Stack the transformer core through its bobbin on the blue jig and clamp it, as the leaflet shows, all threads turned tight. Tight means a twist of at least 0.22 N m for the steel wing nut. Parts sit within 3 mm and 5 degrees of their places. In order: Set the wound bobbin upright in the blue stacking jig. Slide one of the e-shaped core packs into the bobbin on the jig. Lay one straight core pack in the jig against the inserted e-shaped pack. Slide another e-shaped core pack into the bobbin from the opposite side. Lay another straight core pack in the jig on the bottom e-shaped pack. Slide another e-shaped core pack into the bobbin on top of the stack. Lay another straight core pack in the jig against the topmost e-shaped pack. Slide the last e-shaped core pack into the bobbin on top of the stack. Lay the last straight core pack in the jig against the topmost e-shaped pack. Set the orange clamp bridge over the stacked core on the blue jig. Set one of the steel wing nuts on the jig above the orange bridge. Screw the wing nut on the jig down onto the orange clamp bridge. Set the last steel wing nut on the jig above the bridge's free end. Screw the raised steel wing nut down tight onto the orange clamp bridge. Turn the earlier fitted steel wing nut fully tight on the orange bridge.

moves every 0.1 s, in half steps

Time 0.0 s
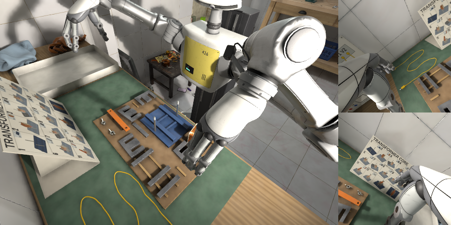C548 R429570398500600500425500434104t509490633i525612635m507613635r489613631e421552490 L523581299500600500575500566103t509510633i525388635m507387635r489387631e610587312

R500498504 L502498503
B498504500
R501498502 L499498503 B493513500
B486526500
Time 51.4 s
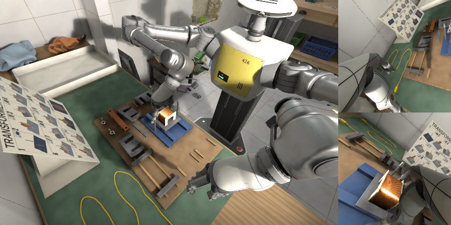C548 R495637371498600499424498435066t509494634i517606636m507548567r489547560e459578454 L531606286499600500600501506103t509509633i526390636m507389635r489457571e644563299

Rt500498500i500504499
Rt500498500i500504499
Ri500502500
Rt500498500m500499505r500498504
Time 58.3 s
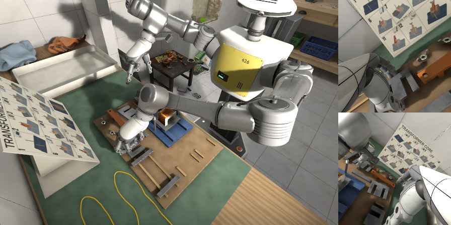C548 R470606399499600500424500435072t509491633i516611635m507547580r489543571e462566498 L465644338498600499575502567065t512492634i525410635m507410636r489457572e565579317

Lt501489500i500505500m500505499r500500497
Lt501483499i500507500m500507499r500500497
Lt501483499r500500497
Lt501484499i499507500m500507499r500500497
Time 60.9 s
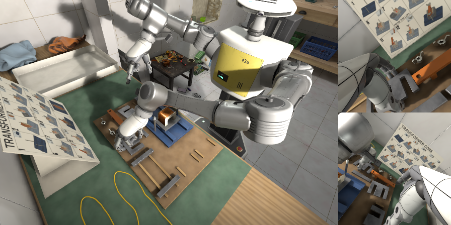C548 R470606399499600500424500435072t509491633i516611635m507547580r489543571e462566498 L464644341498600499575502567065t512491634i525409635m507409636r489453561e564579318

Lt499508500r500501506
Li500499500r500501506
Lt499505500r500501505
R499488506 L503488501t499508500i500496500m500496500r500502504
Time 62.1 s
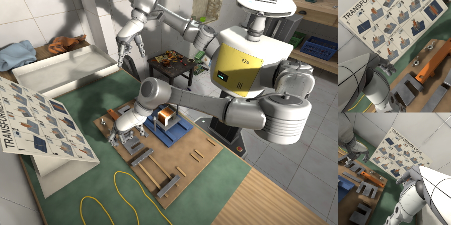C548 R462591408500600500424500435072t509491633i516611635m507547580r489543571e466563507 L463636340499600498591502542085t510500634i525399635m507398636r489456571e569574315

R499490503 L502494499501538502500
L502494496501538502500
L501496497502538499500
R503498501 L501496497502538499500
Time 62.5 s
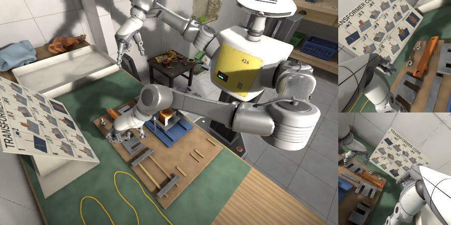C548 R462589408500600500424500435072t509491633i516611635m507547580r489543571e466563507 L463635340499600499599502515085t510500634i525399635m507398636r489456571e572575312

L502494499500538500500
L501494497501538502500
L501494497501538502500
L501496497500538500500
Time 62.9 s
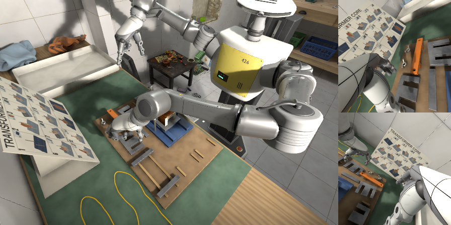C548 R461589408500600500424500435072t509491633i516611635m507547580r489543571e466563507 L462634339498600500599502487085t510500634i525399635m507398636r489456571e574576311

L502496499500538500500
L502496499500538500500
L501496497500538500500e484518508
L501494497500540500500
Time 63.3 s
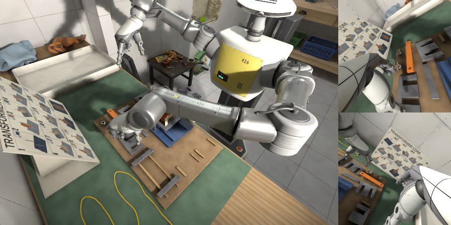C548 R461589408500600500424500435072t509491633i516611635m507547580r489543571e466563507 L462634339498600500592502460085t510500634i525399635m507398636r489456571e572580311

L502494499500540500500
L502496499500538500500
L501498497500536500500
L502500499500532500500
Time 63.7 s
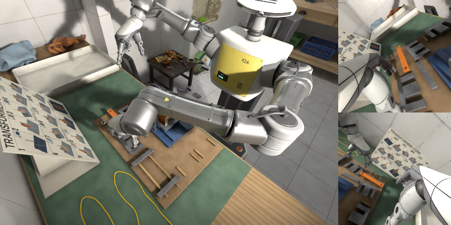C548 R461590408500600500424500435072t509491633i516611635m507547580r489543571e466562507 L461633339498600501577502436085t510500634i525399635m507398636r489456571e568584314

L502502499500526500500
L503508498500518500500
L502516499500512500500
L502514499
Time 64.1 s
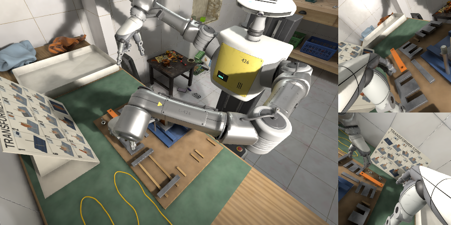C548 R461589408500600500424500435072t509491633i516611635m507547580r489543571e466562507 L461635339498600501567502426085t510500634i525399635m507398636r489456571e564588316

L503506501
hold
hold
L504502500499500498500i500499500m500499500
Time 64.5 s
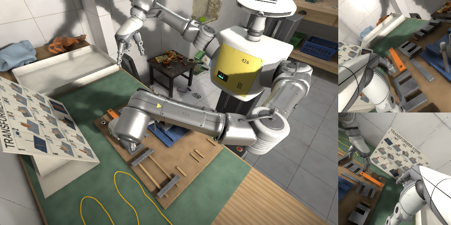C548 R462589408500600500424500435072t509491633i516611635m507547580r489543571e466562507 L461637339498600501567502425085t510500634i525399635m507398636r489456571e564589316

L504510500t499504500i500496500m500496500
L504516502t499507500i500492500m500492500
L504522502
L506524501i500497500e497508502
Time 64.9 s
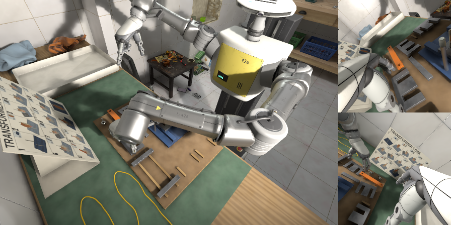C548 R461589408500600500424500435072t509491633i516611635m507547580r489543571e466562507 L461640339499600501567501425099t509506634i525391635m507391636r489456571e564591316

L506522501e497510502
L503516501500500500500e492512505
L503514501
hold
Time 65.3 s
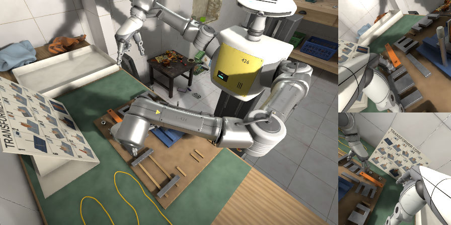C548 R461589408500600500424500435072t509491633i516611635m507547580r489543571e466562507 L462644339500600501566501425100t509507634i525390635m507390636r489456571e564592316

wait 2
Lm500501500
hold
Lt501496500i500503500m500503500
L504500500t501495500i500505500m500505500
hold
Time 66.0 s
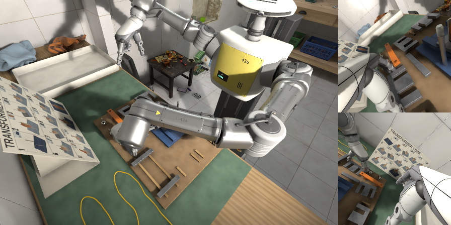C548 R461590408500600500424500435072t509491633i516611635m507547580r489543571e466562507 L462645339499600501566501425096t510505634i525394636m507391635r489456571e564592316

L503500501t500501500i500504500m500506500
Li500499500
Li500499500m500506500
Lm500506500
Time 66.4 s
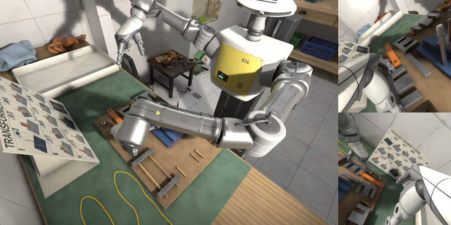C548 R461589408500600500424500435072t509491633i516611635m507547580r489543571e466562507 L462645339499600501566501425096t509506633i525394635m507394635r489456571e564592316

Lm500506501
Lm500506501
Lt500490502i500504501
Lt501471502i499514502m499514500r500500497
Lt502454498i499522501m499523498
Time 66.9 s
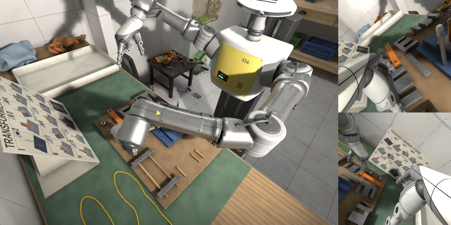C548 R462589408500600500424500435072t509491633i516611635m507547580r489543571e466562507 L462645339499600501566501425090t510503634i525396636m507396635r489456570e564592316

Lt502450496i499524501m499526497r500500497
Lt502452496r500500497
Lt502452496r500500497
Lt502452496r500500497
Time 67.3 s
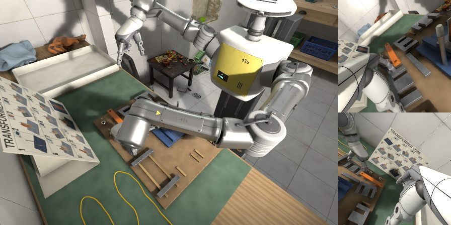C548 R462589408500600500424500435072t509491633i516611635m507547580r489543571e466562507 L462645339499600501567501425089t510502634i526397636m507396635r489456566e564592316

Lt502452496r500499497
Lt502452496r500499497
Lt502452496r500499497
Lt502452496
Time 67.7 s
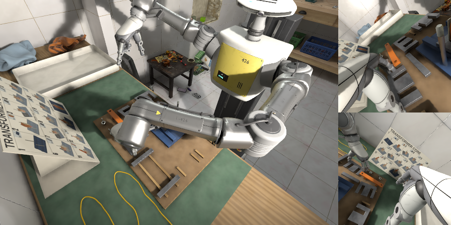C548 R462589408500600500424500435072t509491633i516611635m507547580r489543571e466562507 L462645339499600501567501425089t510502634i526397636m507396635r489455562e564592316

Lt502452496r500499498
Lt502452496
Lt501452496r500498499
L503496501t501452496
L503486501t501452496
L503470501t501452496i498524501
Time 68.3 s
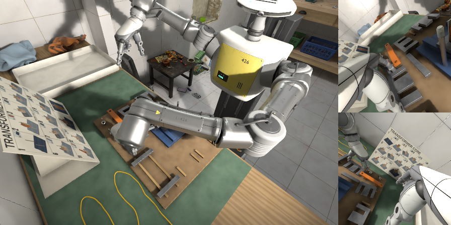C548 R461590408500600500424500435072t509491633i516611635m507547580r489543571e466562507 L462643339500600501567501425089t510502634i526397636m507396635r489453560e564592316

L504450500t501452496
L506434501t501452496
L505420504t501452496e489460512
L507410507500506500500t501452496e487454517
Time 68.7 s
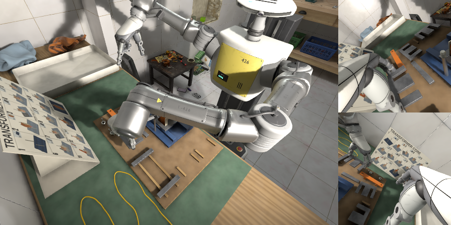C548 R461589408500600500424500435072t509491633i516611635m507547580r489543571e466562507 L462630339499600501566501425089t510502634i525397636m507396635r489453560e564586317

L512402516500516500500t501452496e482452523
L516418525500526500500t501452496e478464528
L520448532499534498500t501452496e474482530
L524474537499538498500t501452496e472496527
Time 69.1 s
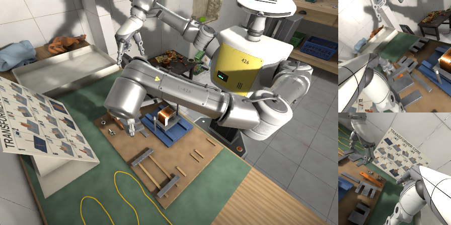C548 R462589408500600500424500435072t509491633i516611635m507547580r489543571e466563507 L465616345500600500550500413089t510502634i525397636m507396635r489453560e561578321

L525484539501540497500t500453496e475502528
L524490537501538497500t500453496e473500529
L525490539499540498500t500453496e470500531
L524488537499540498500t500453496e474498533
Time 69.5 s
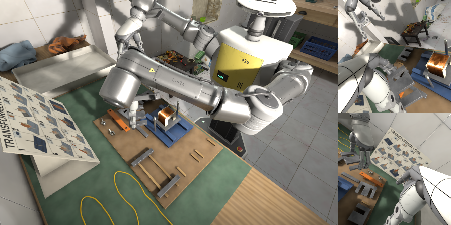C548 R461590408500600500424500435072t509491633i516611635m507547580r489543571e466562507 L469614352500600499523499403089t510502634i525397636m507397635r489453560e558578325

L525490539501540497500t500453496e472500534
L524490537501538497500t500453496e472500534
L525490539501538497500t500453496e476498534
L525488539499538498500t500453496
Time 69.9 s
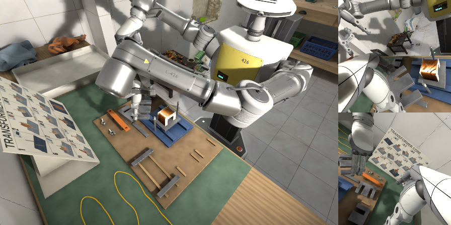C548 R461590408500600500424500435072t509491633i516611635m507547580r489543571e466562507 L473613360501600499495499400089t510502634i525397636m507397635r489453560e554577330

L525488539499540498500t500453496
L524488537501540497500t500453496
L524490537501538497500t500453496
L524490537500538496500t499453496
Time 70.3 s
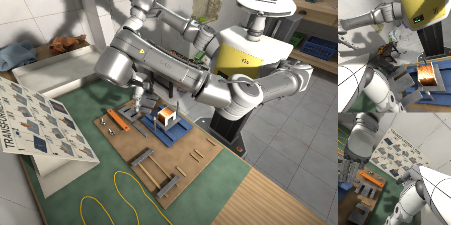C548 R461590408500600500424500435072t509491633i516611635m507547580r489543571e466562507 L478611368502600499467500405089t510502634i525397636m507396635r489453560e549577336

L526488538498538497500t499453496m500526498
L525488539499538498500t499453496e479492537
L525488536501538497500t499453496e486480537
L525502536501538497500t499452496e483476537
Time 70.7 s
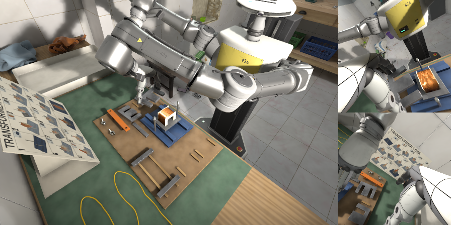C548 R461590408500600500424500435072t509491633i516611635m507547580r489543571e466562507 L482609375503600498442500418089t510503634i526397636m508397635r489453560e546574342

L524520534501538497500t499452496e487484532
L523546526501530497500t499452496e486510516
L517568513501518497500t499452496e491532501
L513574501500508500500t499452496e496526493
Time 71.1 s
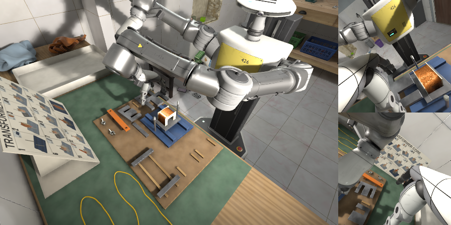C548 R461590408500600500424500435072t509491633i516611635m507547580r489543571e466562507 L486621380504600497428501431089t510503634i526397636m508397635r489453560e545575344

L509566499t499452496e500518493
L508548497500500500500t499452496e498520497
L506534498t499452496e497522499
L504520500t499452496
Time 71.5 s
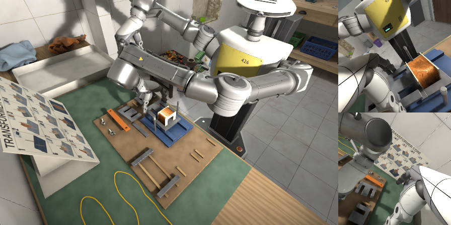C548 R461589408500600500424500435072t509491633i516611635m507547580r489543571e466563507 L486632380504600497428501431089t510503634i526397636m508397635r489453560e545579342

L504508500t499452496
Lt499452496
Lt499452496
Lt499452496
L504496500t499453496
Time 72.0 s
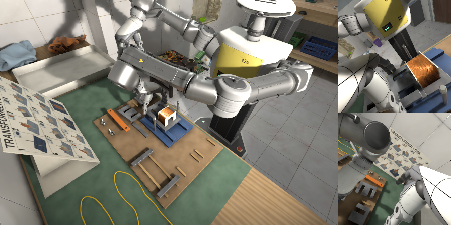C548 R461590408500600500424500435072t509491633i516611635m507547580r489543571e466562507 L486632379504600497428501431089t510503634i526397636m508397635r489453560e545580341

L505500497501500502500t499453496
L508502495t499452496
L510502494t499452496
L512500493499498503500t499452496m499525497
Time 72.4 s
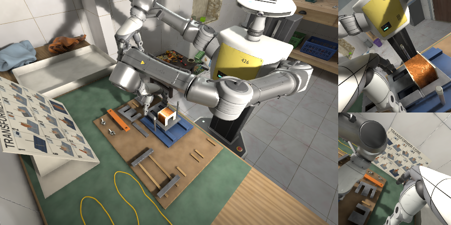C548 R461590408500600500424500435072t509491633i516611635m507547580r489543571e466562507 L487634378503600498428501431089t510503634i526397636m508397635r489453560e546581339

L515498490t499452496
L518496487500500500500t499452496
L518496484t499452496i499523501
L519496481t499453496
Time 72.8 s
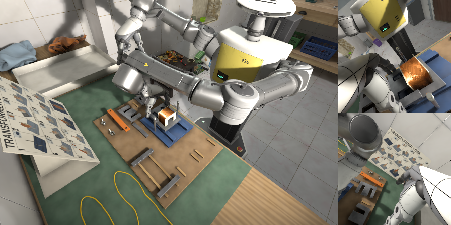C548 R462589408500600500424500435072t509491633i516611635m507547580r489543571e466562507 L490634376503600498428500431089t510502634i526397636m508397635r489453560e549581335

L519496481t499453496
L519496481t499453496
L518496484t499453496e511494488
L518496484t499453496
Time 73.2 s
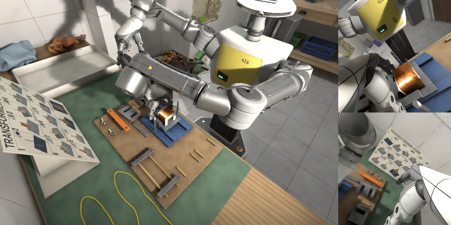C548 R461590408500600500424500435072t509491633i516611635m507547580r489543571e466563507 L494634372503600498428500430089t510502634i526397636m508397635r489453560e552580331

L516496485t499453496
L513496487t499453496
L511496491t499453496
L510498494t499453496i498524501
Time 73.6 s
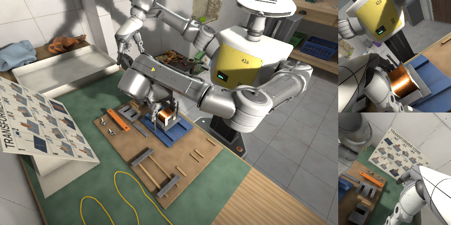C548 R461589408500600500424500435072t509491633i516611635m507547580r489543571e466563507 L496634370503600498428500430089t510502634i526397636m508397635r489453560e554580328

L508500495t499453496
L505500497t499453496
Lt499453496
Lt499453496
Lt499453496
Lt499453496
L502500499t499476501i499512501m500513500
L502498499t500501500i500501500m500501500
Li500499500m500499500
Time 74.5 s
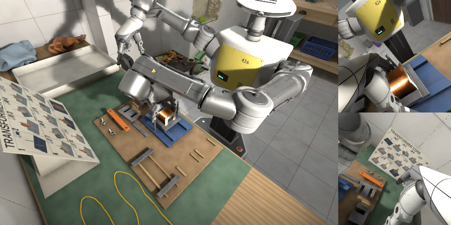C548 R462589408500600500424499435072t509491633i516611635m507547580r489543571e466563507 L496634369503600498428501431092t510504634i526396636m508395635r489453560e555581327

L503496501
Lt500500501i500500501
Li500500501m500499500
Lt500503499i500497500m500497500
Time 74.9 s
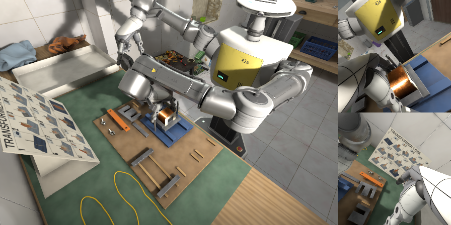C548 R461590408500600500424500435072t509491633i516611635m507547580r489543571e466563507 L496634369503600498428500431095t509505634i526394636m508394635r489453560e555580328

Lt500502499m500496500
Lm500498500
Rt500499500i500502500 L501492502t500501500i500499500m499497500r500502505
L495478508i500498499r500503507
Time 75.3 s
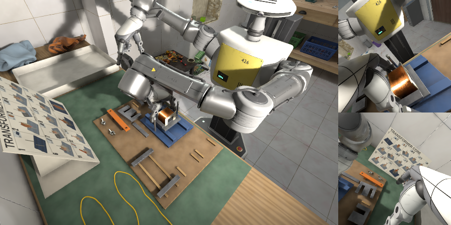C548 R461590408500600500424500435073t509490633i516612634m507547580r489543571e466563507 L496633370503600498428501431101t509508633i526391636m507390635r489454563e555580328

Rt500499500 L496456509500498500500t500501500r500503507
L503436508500496500500r500501505e502464511
L519428497501488502500i500496499r500501504e521456489
L544432484499474503500r500500503
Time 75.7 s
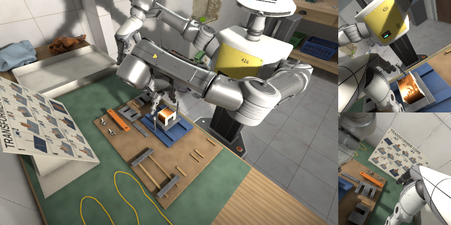C548 R461590408500600500424500435073t509490633i516611635m507547580r489543571e466562507 L497620370502600498433500426102t509508633i526392636m507389635r489457570e556573328

L561444473499464503500
L566454470501462502500
R506502491 L567462472502460499500e584472442
R510506479 L567464472502460499500e587472447
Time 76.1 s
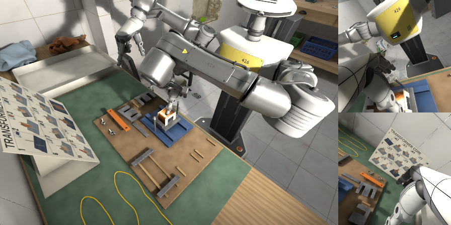C548 R462590407500600500424500435073t509490633i516611635m507547580r489543571e466563507 L511611364502600498456499410103t509509633i526389635m507389635r489456571e573566315

R518512460 L569462471501460502500e592472451
R525518442 L569464471501460502500e598472457
R531526426 L569464471501462502500
R536532415 L569464471502462499500
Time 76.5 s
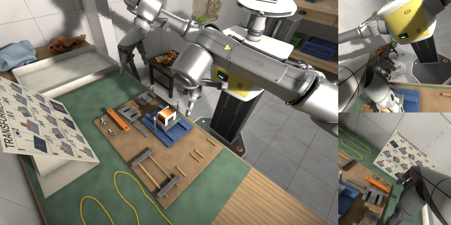C548 R467595394500600500424500436073t509490633i516611635m507547580r489543571e462563494 L524604358501600498483498402103t509509633i526389635m507389635r489456571e594559306

R538534407 L567464472503460501500
R540534402 L567464472501460502500e603478483
R541534401 L567462472501462502500e603476491
R542534402 L567462472502462499500
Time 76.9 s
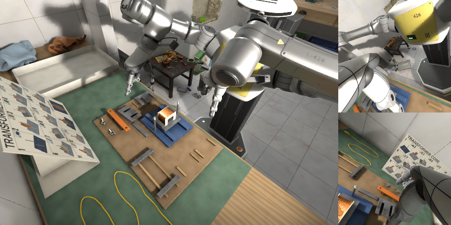C548 R475602373500600501424500436073t509490633i516611635m507547580r489543571e460564472 L538596352500600499512499401103t509509633i526389635m507389635r489456571e616554302

R541534403 L566464473502462499500
R541534403 L566464473501462502500
R541536403 L565464475501462502500
R541534403 L563466477500462500500
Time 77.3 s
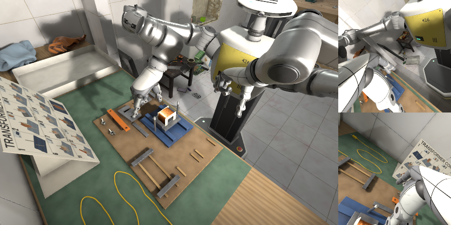C548 R483610352500600501424500436073t509490633i516611635m507547580r489543571e463566449 L552589346499600500539500408103t509509633i526389635m507389635r489456571e639552303

R538534403 L557474478500466500500e584498518
R536536404 L548486482500472500500e570502517
R536536404497500502500 L533502489502480499500e550506511
R536536404 L517518494
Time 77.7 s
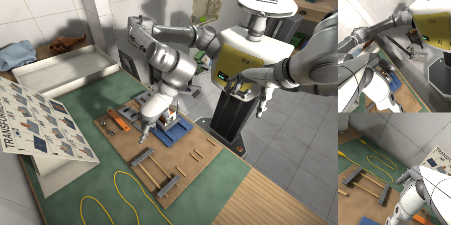C548 R491618332499600501424500436073t509490633i516611635m507547580r489543571e470570429 L561588342499600500555501417103t509509633i526389635m507389635r489456571e655553306

R536534404 L506520498500498500500
R536534404
R538534407 L500502504
R536534411
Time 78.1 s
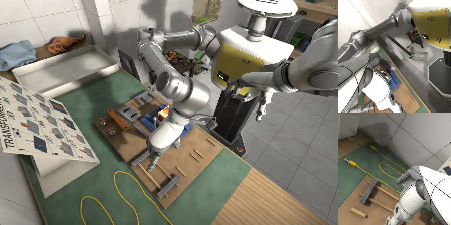C548 R499626311499600501424500436073t509490633i516611635m507547580r489543571e483574410 L561590342499600500556501417103t509509633i526389635m507389635r489456571e657554307

R531532419
R526530432
R518528453
R509524473
